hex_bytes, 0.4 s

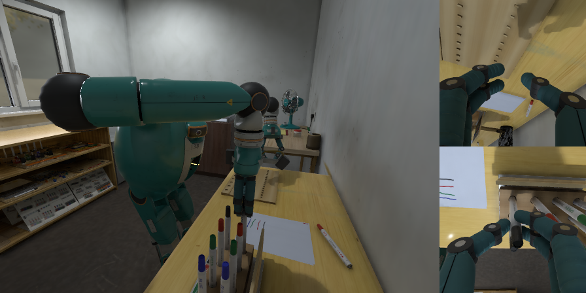R 59 258 388, -1 100 -3, -23 -3 -97, 4, tips 0 -11 145, 12 10 146, -12 11 147. L 225 290 809, 0 94 -33, 100 0 3, 20, tips 0 19 145, 12 -18 146, -12 -18 147. Base. Camera 428, 0 28 96, 100 -1 0

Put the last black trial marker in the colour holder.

80B7FC816800800800FFF800800800800800800800800800800800800800800800D7C800800800800800800800800800800800800
